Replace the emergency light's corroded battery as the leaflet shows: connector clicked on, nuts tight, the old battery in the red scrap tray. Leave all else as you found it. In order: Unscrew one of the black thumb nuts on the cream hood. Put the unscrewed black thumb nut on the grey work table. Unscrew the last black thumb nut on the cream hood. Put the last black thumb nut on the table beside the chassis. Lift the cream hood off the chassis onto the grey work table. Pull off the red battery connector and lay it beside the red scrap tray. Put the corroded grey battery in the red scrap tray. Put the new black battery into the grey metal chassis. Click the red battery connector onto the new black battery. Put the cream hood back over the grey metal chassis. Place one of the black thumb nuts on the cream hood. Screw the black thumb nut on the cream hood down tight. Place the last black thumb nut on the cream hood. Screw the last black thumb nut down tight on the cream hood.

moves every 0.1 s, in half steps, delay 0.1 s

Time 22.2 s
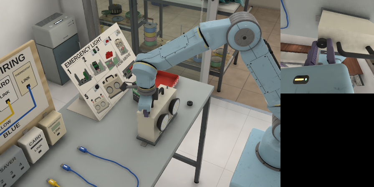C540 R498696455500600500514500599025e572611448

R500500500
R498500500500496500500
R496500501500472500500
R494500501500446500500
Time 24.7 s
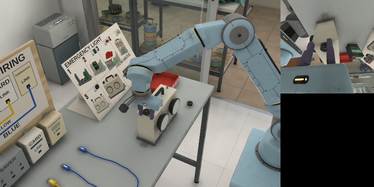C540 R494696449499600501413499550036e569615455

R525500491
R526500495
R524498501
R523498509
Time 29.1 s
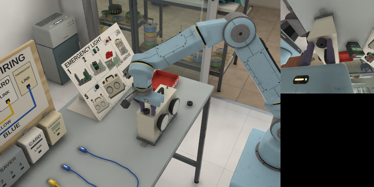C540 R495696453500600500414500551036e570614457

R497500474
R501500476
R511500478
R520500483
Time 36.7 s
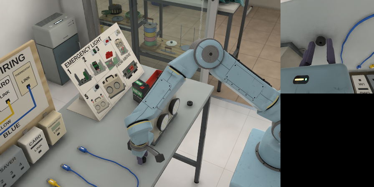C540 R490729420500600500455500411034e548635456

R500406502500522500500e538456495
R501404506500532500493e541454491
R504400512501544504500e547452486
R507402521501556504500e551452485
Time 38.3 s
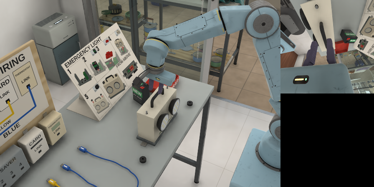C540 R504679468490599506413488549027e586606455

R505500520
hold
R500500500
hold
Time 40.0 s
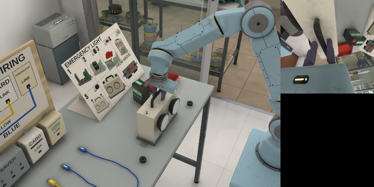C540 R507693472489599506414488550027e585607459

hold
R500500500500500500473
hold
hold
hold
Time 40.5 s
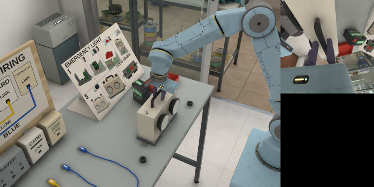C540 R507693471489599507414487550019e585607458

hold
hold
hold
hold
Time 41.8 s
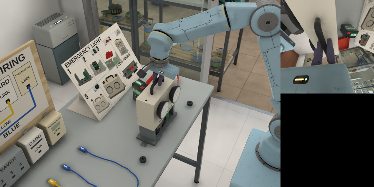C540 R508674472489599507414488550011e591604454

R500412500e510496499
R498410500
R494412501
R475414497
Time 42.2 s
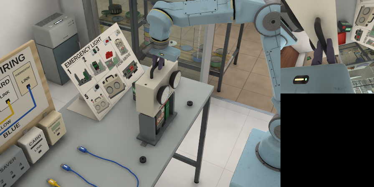C540 R508655472490599507414488550011e592603453

R453428498
R427472498
R412518493
R412548493
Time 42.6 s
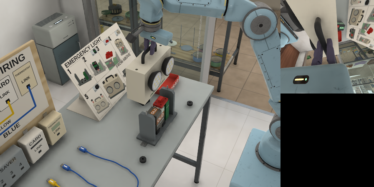C540 R498641471490599506414488550011e582608455

R419562495
R427572496
R433578495
R443582495500502500500
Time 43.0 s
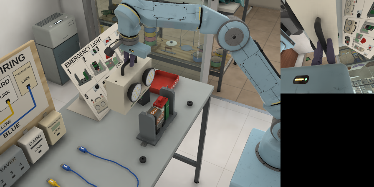C540 R480654470489599507414488550011e565619457

R451588496
R464594499e468536518
R474596499
R484586500
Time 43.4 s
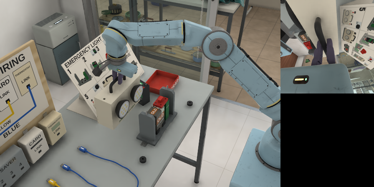C540 R469673469489599507415487551011e555628459

R492572497
R498550498
R500528500
R502510500
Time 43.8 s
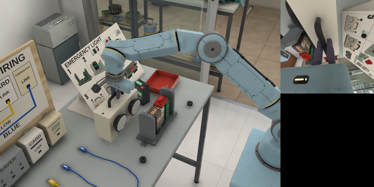C540 R466689469489599507415487550011e553632461

R502502500
hold
hold
R502506500498500498500
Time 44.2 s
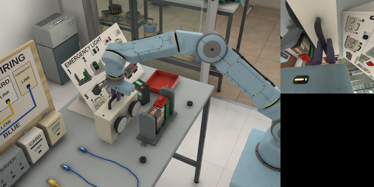C540 R466691469489599507415487550011e552632462

R500516500
R498520502
R498518502
R497510504
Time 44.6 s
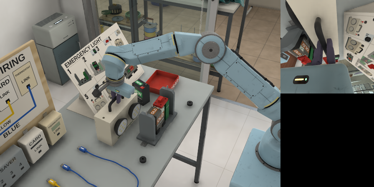C540 R466695469490599506415488551011e552633462

R493504509
hold
hold
hold
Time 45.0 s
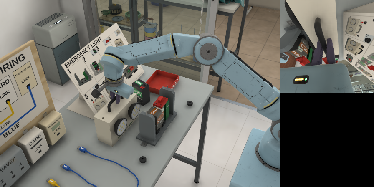C540 R465695470490599506415489551011e550635463

hold
R498504500502500500515
hold
hold
hold
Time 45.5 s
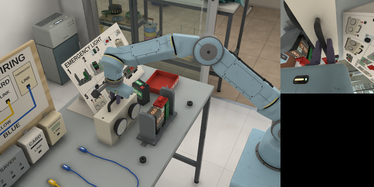C540 R465696470490599506415488551020e550635463

R500498500
R496486503
R494470503
R498444502
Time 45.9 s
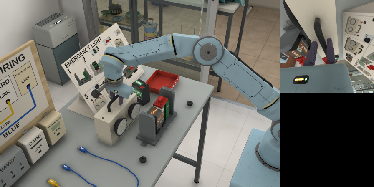C540 R465695471490599507415488551026e550635462

R510426503
R543440506498500498500
R574474512497500496500e568440523
R593502516495500495500
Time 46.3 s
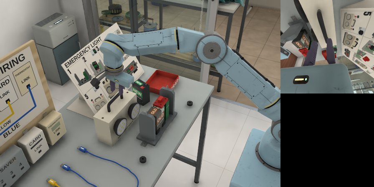C540 R468682471491599506414489551026e554630461

R599520515495498493500
R599528515495500491500
R599530515495500491500
R597528515495500493500
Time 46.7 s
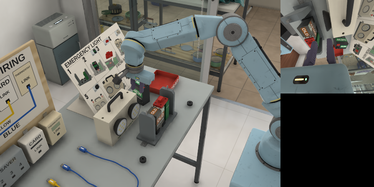C540 R489685475495600503414495550026e570618466

R589526515497500494500
R568520511497500496500
R543514506
R521506503
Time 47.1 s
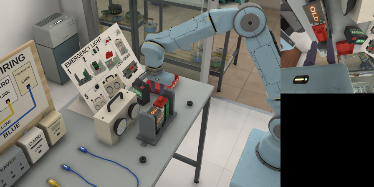C540 R508691478499600500414499550026e583611466

R506500501500500498500
R500500500
hold
R500502500
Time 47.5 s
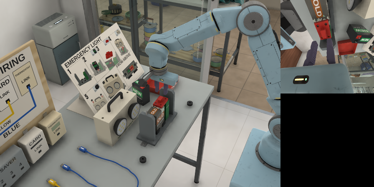C540 R510692478500600500414500550026e584610466

R500512500
R500524498
R500536498e492510513
R502544498e490512515
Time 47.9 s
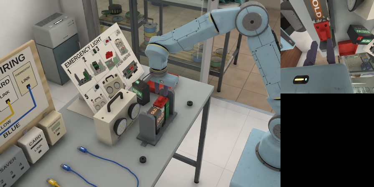C540 R510694478500600500414500550026e583610466

R502540500e489510511
R502528500e493508507
R504514499
R504506497
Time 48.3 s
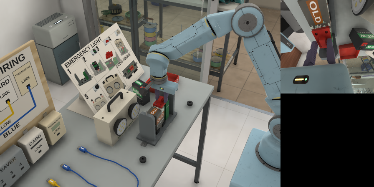C540 R511702477500600500414500550026e581613469

R504500497
hold
R500500500500500500497
R500500500500500500490
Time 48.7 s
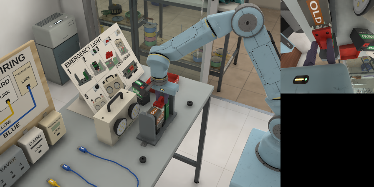C540 R511703477500600500414500550026e581613469

R500500500500500500490
R500500500500500500488
hold
hold
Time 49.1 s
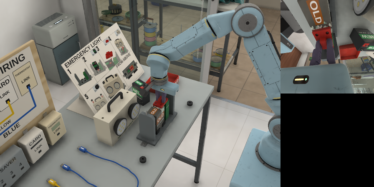C540 R511703477500600500414500550014e581613469

R500500500
hold
hold
R500492500
R500486500
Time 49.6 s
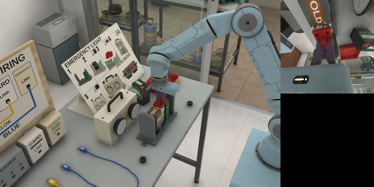C540 R511703477500600500414500550013e581613469

R500480500
R500484500
hold
hold
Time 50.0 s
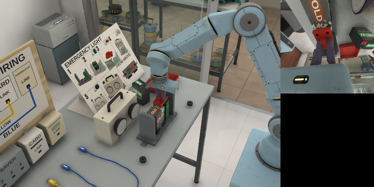C540 R511700477500600500414500550013e583612468

R500500500
hold
R500496500
R500482500
R502464502
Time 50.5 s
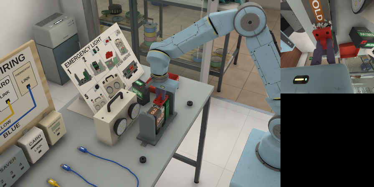C540 R511699477500600500414500550013e583611468

R508436511
R516418526
R529430551
R542458573
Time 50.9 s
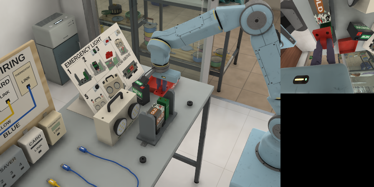C540 R513687480500600500414500550013e588608465

R552498586e534496526
R554528586
R549550584
R547560579
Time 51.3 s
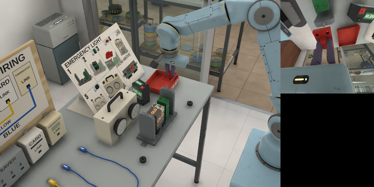C540 R523684497500600500414500550013e595607469

R544570571
R538578561
R531588552502502500500e499528551
R526592543
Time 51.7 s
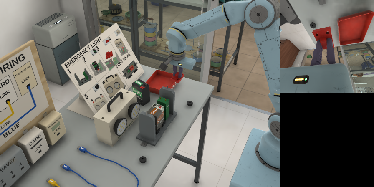C540 R533700512500600500414500550013e596611478

R520598530
R513600520
R508584511
R504562503
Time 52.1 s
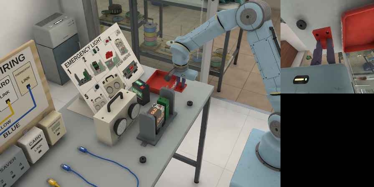C540 R537721519500600500414500551013e592619489

R502540500
R498526500500500500512
R500512500
R500504500
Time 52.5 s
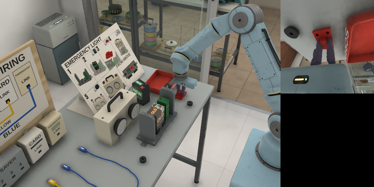C540 R537731520500600500414500551013e589623493

hold
hold
hold
R496488503e508498503
R495468505
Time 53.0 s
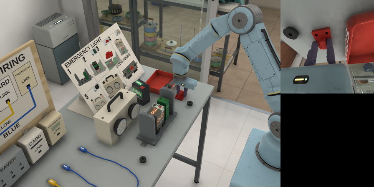C540 R538731520500600500414500551025e589624493

R497436504
R498410500
R498396498
R495394495500500500534
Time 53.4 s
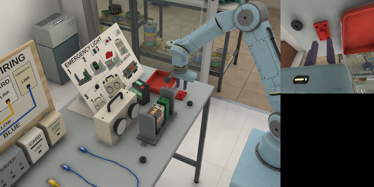C540 R537719520500600500414500551025e593619489

R490394485e523468461
R482400474
R468414458
R456430439498498500500
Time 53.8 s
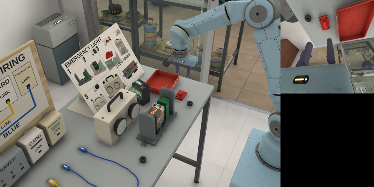C540 R535699518500600501414500551041e598611479

R446458426
R441484417
R436506412
R438520413e462510487
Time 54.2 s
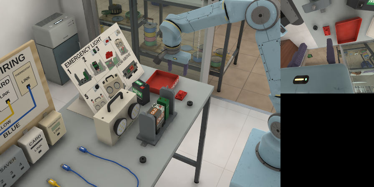C540 R524686502500600500414500550059e594608472

R441530417e459514493
R441534417e452516490
R441534417e450518486
R445532422e450520486
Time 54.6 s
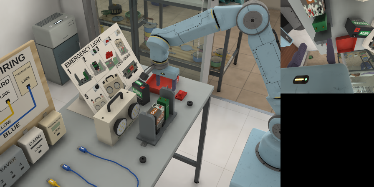C540 R510691484500600500414500551059e584611469

R458524441
R475516461
R487508481
hold
